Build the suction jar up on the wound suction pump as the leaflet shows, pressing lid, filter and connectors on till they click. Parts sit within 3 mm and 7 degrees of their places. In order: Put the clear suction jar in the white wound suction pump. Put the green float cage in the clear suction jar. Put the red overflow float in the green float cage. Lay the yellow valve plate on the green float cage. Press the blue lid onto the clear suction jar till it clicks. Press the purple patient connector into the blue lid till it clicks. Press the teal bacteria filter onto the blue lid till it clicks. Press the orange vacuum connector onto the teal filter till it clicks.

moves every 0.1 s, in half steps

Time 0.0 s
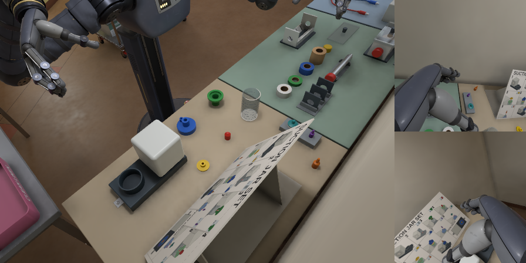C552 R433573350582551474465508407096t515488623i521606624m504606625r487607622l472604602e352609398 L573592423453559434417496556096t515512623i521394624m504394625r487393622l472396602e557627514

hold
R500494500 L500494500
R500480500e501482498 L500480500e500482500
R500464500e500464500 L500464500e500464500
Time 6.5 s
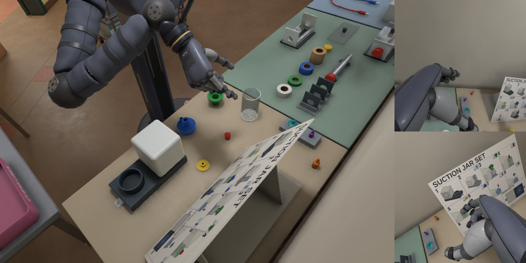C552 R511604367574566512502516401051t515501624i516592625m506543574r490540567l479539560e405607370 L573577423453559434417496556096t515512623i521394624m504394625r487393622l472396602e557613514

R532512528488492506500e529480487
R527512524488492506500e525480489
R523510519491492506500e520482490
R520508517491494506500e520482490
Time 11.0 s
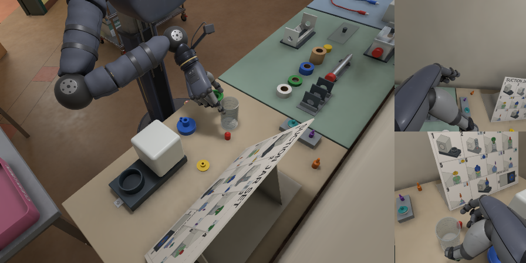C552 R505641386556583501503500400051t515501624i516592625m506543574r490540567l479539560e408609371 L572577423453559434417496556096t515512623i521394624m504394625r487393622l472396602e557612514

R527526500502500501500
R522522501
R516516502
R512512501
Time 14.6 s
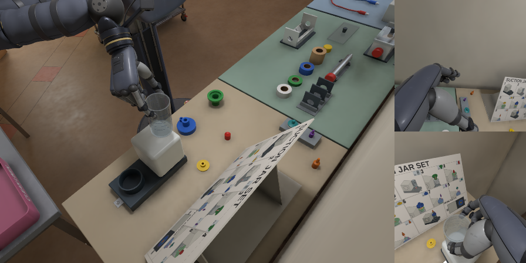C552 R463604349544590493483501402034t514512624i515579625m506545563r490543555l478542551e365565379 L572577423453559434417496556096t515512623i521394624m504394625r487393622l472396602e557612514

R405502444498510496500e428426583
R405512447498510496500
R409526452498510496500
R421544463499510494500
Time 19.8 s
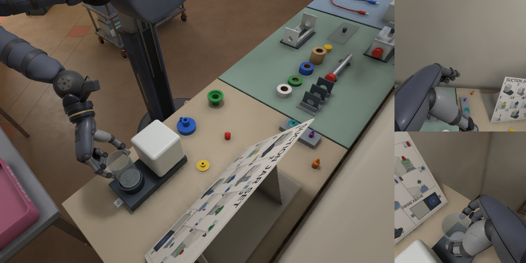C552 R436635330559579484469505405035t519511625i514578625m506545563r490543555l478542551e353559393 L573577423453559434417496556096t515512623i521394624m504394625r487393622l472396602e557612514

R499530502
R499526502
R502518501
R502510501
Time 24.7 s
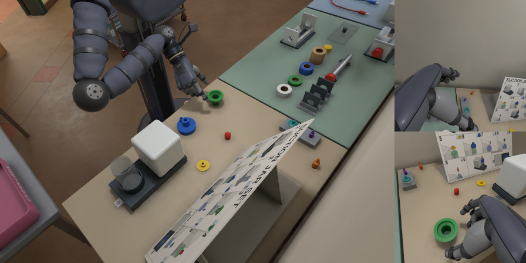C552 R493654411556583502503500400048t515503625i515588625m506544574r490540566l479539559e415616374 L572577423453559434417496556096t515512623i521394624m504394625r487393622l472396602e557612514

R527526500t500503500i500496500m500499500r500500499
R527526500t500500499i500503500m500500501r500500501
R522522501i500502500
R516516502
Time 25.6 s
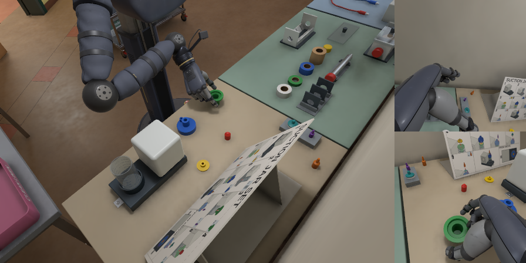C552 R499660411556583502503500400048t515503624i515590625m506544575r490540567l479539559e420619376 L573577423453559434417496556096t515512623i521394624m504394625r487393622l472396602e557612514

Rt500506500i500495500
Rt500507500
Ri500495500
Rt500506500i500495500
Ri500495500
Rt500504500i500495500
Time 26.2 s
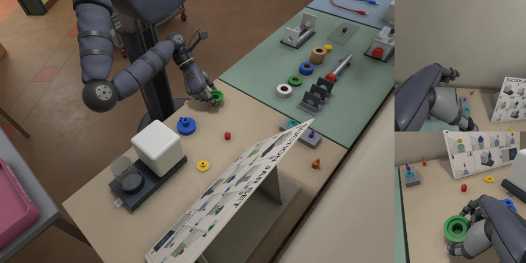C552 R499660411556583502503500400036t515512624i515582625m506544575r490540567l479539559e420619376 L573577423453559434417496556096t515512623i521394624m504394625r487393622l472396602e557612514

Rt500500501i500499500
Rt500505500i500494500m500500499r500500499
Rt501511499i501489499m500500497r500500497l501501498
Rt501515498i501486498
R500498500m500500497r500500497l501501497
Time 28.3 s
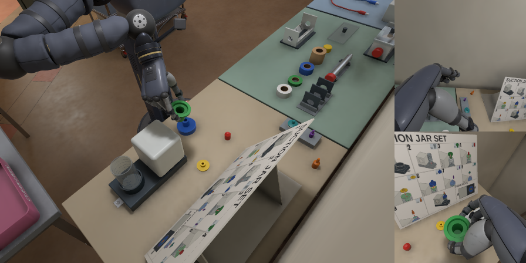C552 R473622361538592495487500401034t515514624i515580625m506545563r490542556l478542551e380578370 L573577423453559434417496556096t515512623i521394624m504394625r487393622l472396602e557612514

R418478436497508493500
R414488438499510492500
R410498443498510489500e418444576
R409504445497512488500
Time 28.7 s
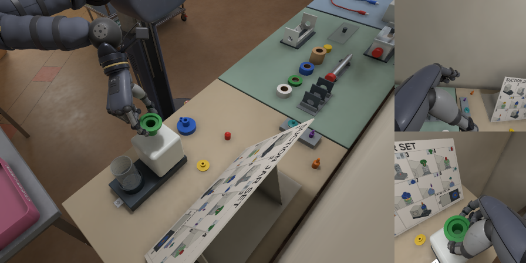C552 R456619348543590491480500402034t515514624i515580625m506545563r490542556l478542551e360564384 L572577423453559434417496556096t515512623i521394624m504394625r487393622l472396602e557612514

R405510447497512488500
R406514450497512488500
R414514455497512488500
R427514465497510490500
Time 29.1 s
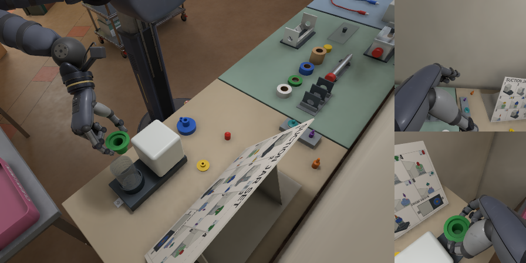C552 R436621337550585485472500404034t515514624i515580625m506545563r490542556l478542551e349555399 L572577423453559434417496556096t515512623i521394624m504394625r487393622l472396602e557612514

R447510474497506493500
R467508484499504494500
R486504492
hold
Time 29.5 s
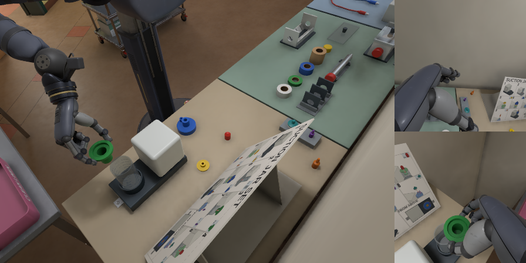C552 R428623333553583483468501405034t515514624i515580625m506545563r490542556l478542551e347554404 L572577423453559434417496556096t515512623i521394624m504394625r487393622l472396602e557612514

Rt500515498m500500499r500501500
hold
hold
R510500497
R522500494
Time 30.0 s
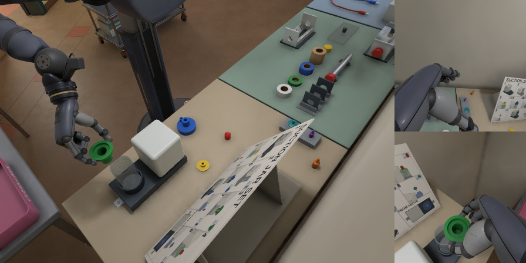C552 R429623333553583483468500405034t514514624i515580625m506545562r490543556l478542551e347554403 L572577423453559434417496556096t515512623i521394624m504394625r487393622l472396602e557612514

R534500490
R538502488498502499500
R530510489
R516516494
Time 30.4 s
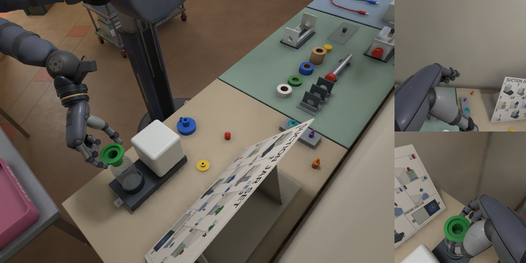C552 R436624330553583482468500405034t514514624i515580625m506545562r490543556l478542551e350558397 L573577423453559434417496556096t515512623i521394624m504394625r487393622l472396602e557612514

R506518499
R500518500
R500524500
R500528500
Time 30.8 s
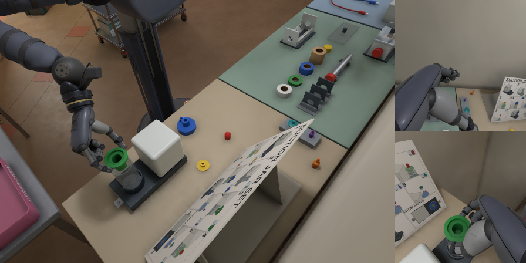C552 R437628330554582482468500405034t514514624i515580625m506545562r490543556l478542551e352559395 L572577423453559434417496556096t515512623i521394624m504394625r487393622l472396602e557612514

R500532500
R499530502
R500524503
R499518502
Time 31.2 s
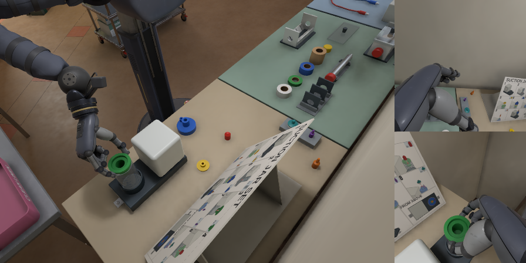C552 R437634330554582482468500405034t514514624i515580625m506545562r490543556l478542551e353561392 L572577423453559434417496556096t515512623i521394624m504394625r487393622l472396602e557612514

R500510500
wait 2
Rt500512499i501489499
Rt500504500i500496500
Rt500499500i500501500
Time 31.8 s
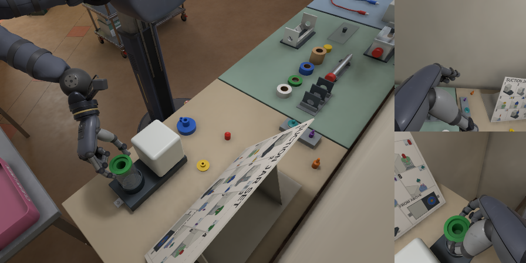C552 R437635330554582482468500405035t514513624i515581625m506545562r490543556l478542551e353561392 L572577423453559434417496556096t515512623i521394624m504394625r487393622l472396602e557612514

Rt500498500i500502500
Rt500497500i500503500
Rt500496500i500504500
Rt500492500i500508500m500499505r500498503l500498503
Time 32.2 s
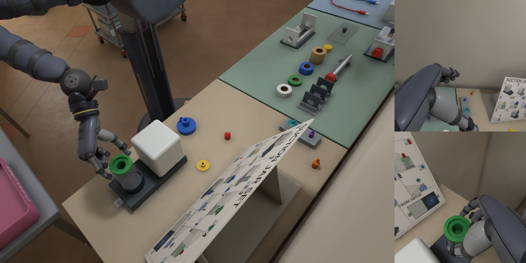C552 R437636330553582482468500405041t514509624i515585625m506545562r490543556l478542551e353561392 L572577423453559434417496556096t515512623i521394624m504394625r487393622l472396602e557612514

Ri500506500m500499506r500497504
Rm500501507r500498506l501498506
Rm500500506l500500504
R500498500m500500505l500500502
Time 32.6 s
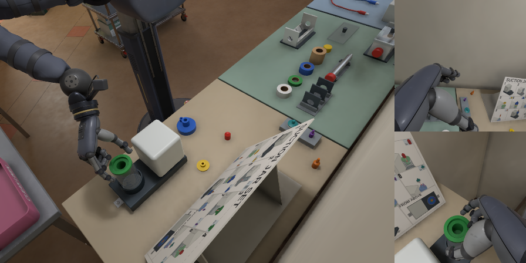C552 R437636330554582482468500405049t515503624i515590625m506544571r490540562l478540556e353561392 L572577423453559434417496556096t515512623i521394624m504394625r487393622l472396602e557612514

R499488502m500499504r500500502l500500502
R499476504r500500502
R512470514502498501500r500500502
R534468522t501500500r500500502l501500501
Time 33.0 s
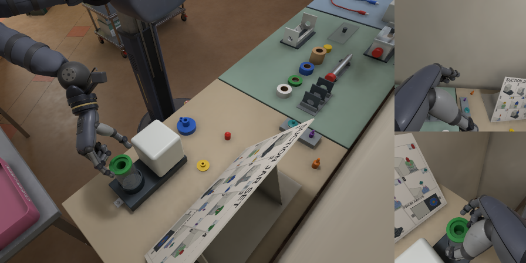C552 R438631332553583482468500405048t514503624i515590625m506543574r490540564l478540558e353560393 L572577423453559434417496556096t515512623i521394624m504394625r487393622l472396602e557612514

R560474533500498503500
R580482540500498503500l500500501
R595492546500498503500r500500501l500499501
R600498550500498503500
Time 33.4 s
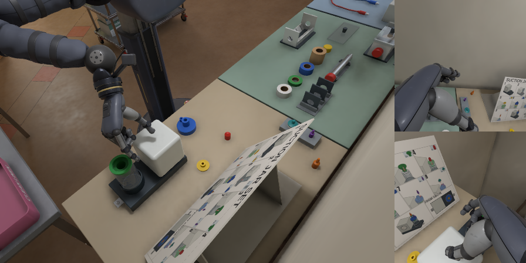C552 R456627341552584483470500405048t515503624i515590625m506543574r490540566l478539559e360565385 L572577423453559434417496556096t515512623i521394624m504394625r487393622l472396602e557612514

R602502554500498503500
R601508555500498503500
R598516558
R593524559502500501500e613554448
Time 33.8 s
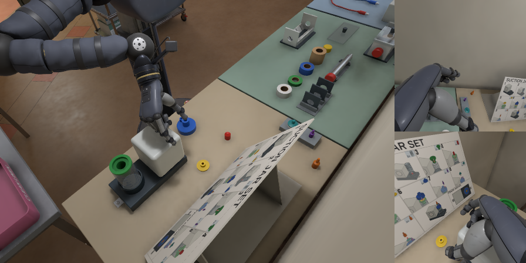C552 R477630353551585484471500404048t515503624i515590625m506543574r490540566l479539560e379578370 L572577423453559434417496556096t515512623i521394624m504394625r487393622l472396602e557612514

R584536561
R576550559
R561570559500502497500
R551580556498502496500
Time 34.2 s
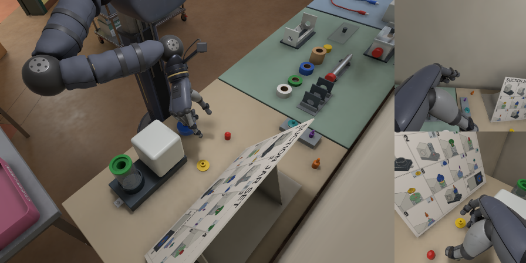C552 R492642366551584484470500405048t515503624i515590625m506543574r490540566l479539560e401590364 L573577423453559434417496556096t515512623i521394624m504394625r487393622l472396602e557612514

R543582550498502496500
R537576544498502496500e563552511
R527556531500502497500
R516532519
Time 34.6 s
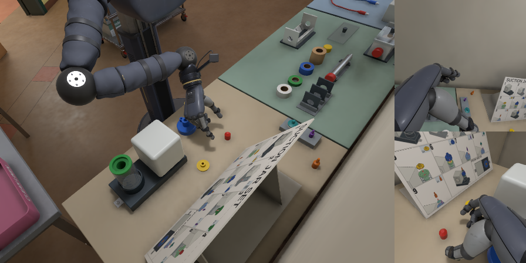C552 R499656374553583482468500405048t515503624i515590625m506543574r490540566l479539560e415601366 L573577423453559434417496556096t515512623i521394624m504394625r487393622l472396602e557612514

R506514509
R500504503
hold
hold
R506506499t500504500i501495500
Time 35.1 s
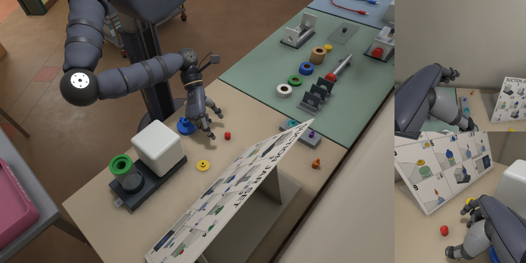C552 R500657374553583482468500405048t515503624i515590625m506543574r490540566l479539560e416603367 L572577423453559434417496556096t515512623i521394624m504394625r487393622l472396602e557612514

R512512497t500512500i501487500
R520520492t500512500i500487500
R527526490t500511500i500488500
R527526490501500498500t500510500i500495500
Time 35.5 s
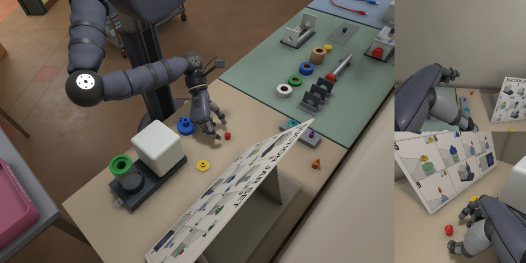C552 R504661373553583482468500405030t515515624i515576625m506543574r490540566l479539560e419605368 L572577423453559434417496556096t515512623i521394624m504394625r487393622l472396602e557612514

R522520494t500508500i500495500
R515514496t500499500i500498500
R511510498t500503499i500492499m500500499r500500499l500500499
R505506496t500501500i500499500m500500501r500500499l501500500
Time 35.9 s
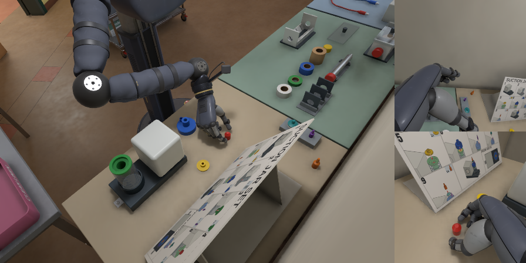C552 R508665372553583483468501405022t515520624i515571625m506543574r490540566l478539559e422607369 L573577423453559434417496556096t515512623i521394624m504394625r487393622l472396602e557612514

R501502498t500507499i500495499m500500499l500500499
Rt500501500i500501500m500500501r500500501l500500501
Rt500502500i500497500r500500501l500501500
Ri500500501l500500501
Rt500503501i500497501
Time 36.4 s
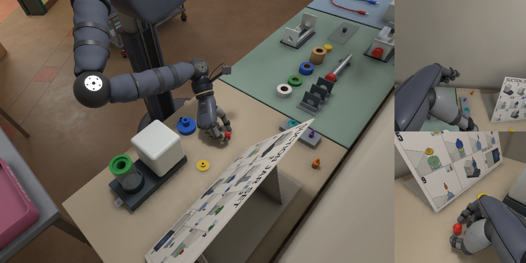C552 R508665372553583483468501405016t515524624i515568625m506543574r490540566l479539559e422607369 L573577423453559434417496556096t515512623i521394624m504394625r487393622l472396602e557612514

Rt500504500i500496500
Rt500504500i500494500
Rt500505500i500494500
Ri500495500
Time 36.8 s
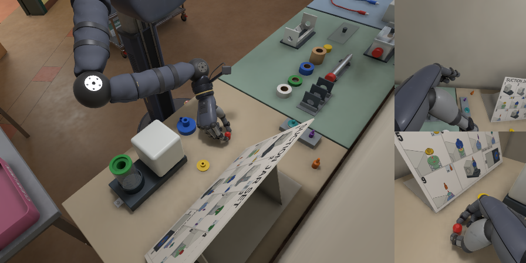C552 R508665372553583483468501405009t515529624i516563626m506543574r490540566l478539560e422607369 L573577423453559434417496556096t515512623i521394624m504394625r487393622l472396602e557612514

Rt499504500i500494500
Rt500502499i501496499
Rt500506498i501492497m500500498r500500498l501501498
Rt501510497i502490496m500500497r500500497
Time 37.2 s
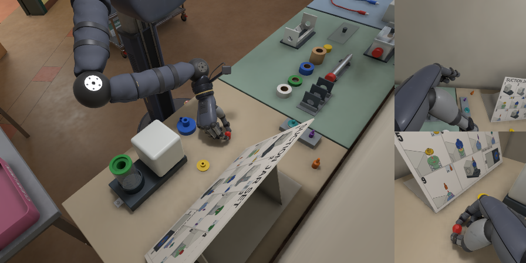C552 R508665372553583483468501405008t515529624i516560626m506543574r490540566l478539560e422607369 L573577423453559434417496556096t515512623i521394624m504394625r487393622l472396602e557612514

R500498500i501491497m500500497l501501497
R500488500t501511497m500500497r500500497
R498472499m500500497r500500497l500500498
R487454493i501491497m500500497r500500497l500500498e487474488
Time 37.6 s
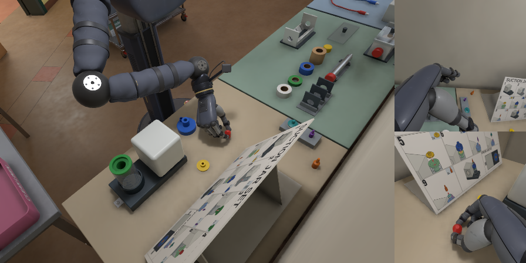C552 R508662372553583483468501405007t515530624i516560625m506544570r490540562l479540556e421606368 L573577423453559434417496556096t515512623i521394624m504394625r487393622l472396602e557612514

R473442486e473462483
R459428475499500502500m500500497r500500497l500501498e452452481
R446420469500500503500
R437418464m500500497r500501497l500501498
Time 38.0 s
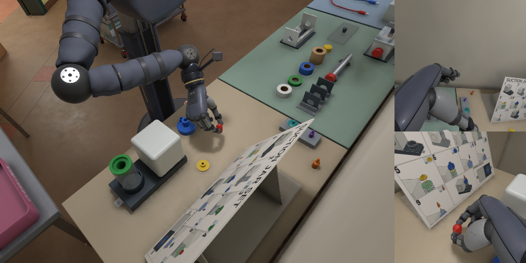C552 R500648367552583483468500405007t515530624i516560625m506544567r490540559l479541554e412597365 L573577423453559434417496556096t515512623i521394624m504394625r487393622l472396602e557612514

R434420462502500504500
R432422458m500500497l500501498
R430428457500500503500r499501499l500501498
R425438456
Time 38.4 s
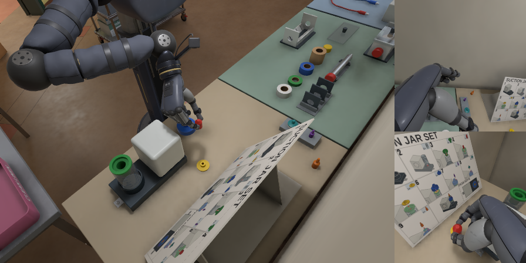C552 R485631358551585483468500405007t515530624i516560625m507544564r490541557l478542552e393584365 L573577423453559434417496556096t515512623i521394624m504394625r487393622l472396602e557613514

R419452454502500501500m500501499r500501499
R412468451
R406484450
R402494452
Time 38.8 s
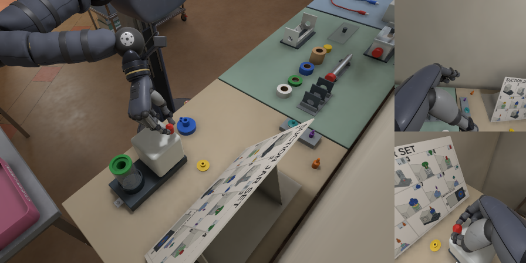C552 R466624348550585484468501405007t515530624i516560625m507545563r490542556l478542551e371573375 L572577423453559434417496556096t515512623i521394624m504394625r487393622l472396602e557613514

R399500452498500499500
R398504454500500497500e417452581
R400506458498500496500
R405508461498500496500
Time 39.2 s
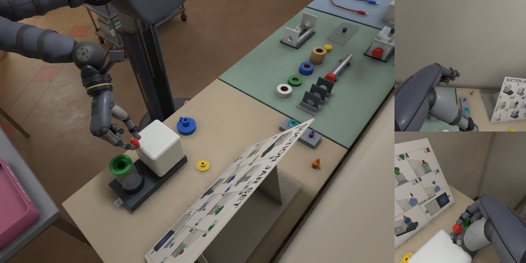C552 R445624338552584483468501405007t515530624i516560625m507545563r490542556l478542551e354562392 L572577423453559434417496556096t515512623i521394624m504394625r487393622l472396602e557612514

R416510467500500497500
R440506474
R464504484
R484500491
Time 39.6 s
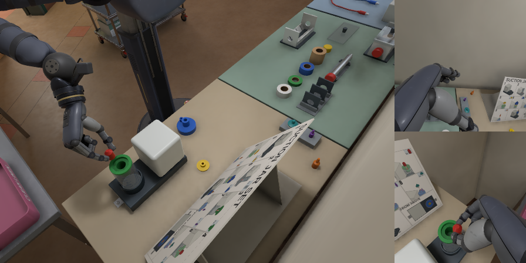C552 R431626332553583483468501405007t515530624i516560625m507545563r490542556l478542551e348557401 L572577423453559434417496556096t515512623i521394624m504394625r487393622l472396602e557612514

R497500498
hold
hold
hold
R510500497
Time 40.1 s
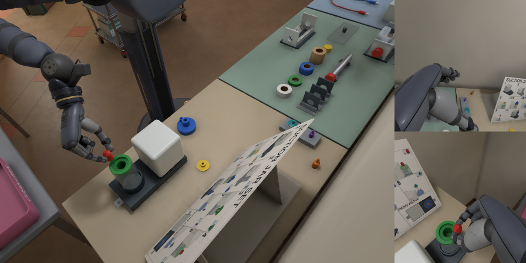C552 R431626332553583483468501405007t515530624i516560625m507545563r490542556l478542551e348557401 L572577423453559434417496556096t515512623i521394624m504394625r487393622l472396602e557612514

R519500494
R527502490
R528506488500502500500
R520514492
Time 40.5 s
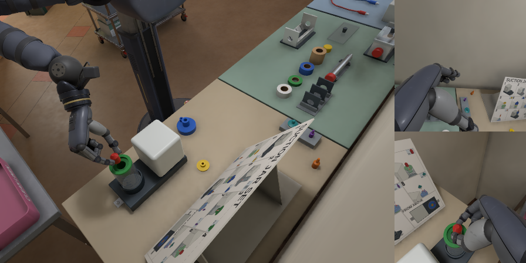C552 R436627330553583483468501405007t515530624i516560625m507545563r490542556l478542551e351559396 L573577423453559434417496556096t515512623i521394624m504394625r487393622l472396602e557612514

R507520497
R500520500
R499516502
R500514500
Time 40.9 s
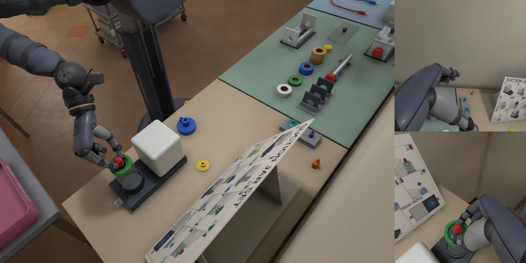C552 R437631330553583483468501405007t515530624i516560625m507545563r490542556l478542551e352560394 L572577423453559434417496556096t515512623i521394624m504394625r487393622l472396602e557612514

R500512500
hold
hold
hold
R500500500t501505499i501495499
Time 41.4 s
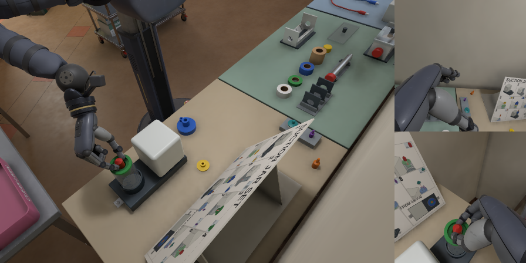C552 R437632330553583483468501405007t515530624i516560625m507545563r490542556l478542551e352561393 L572577423453559434417496556096t515512623i521394624m504394625r487393622l472396602e557612514

Rt500501500i500499500
Rt500498500i500501500
Rt500497500i500502500
Rt500496500i500504500
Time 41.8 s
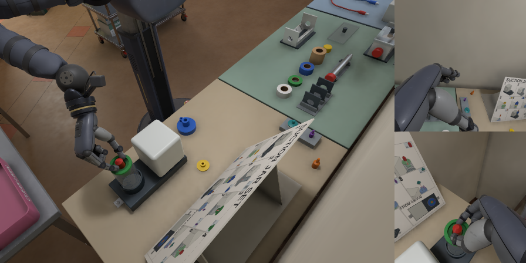C552 R437632330553583483468501405011t515528624i516562626m507545563r490542556l478542551e353561393 L572577423453559434417496556096t515512623i521394624m504394625r487393622l472396602e557612514

Rt500493500i499510500m500500502r500499502l500499501
Ri499510500m500500504l501498505
Rm500499504r500499506l500499503
Rt500495500i500507500m500498508r500499504l501498506
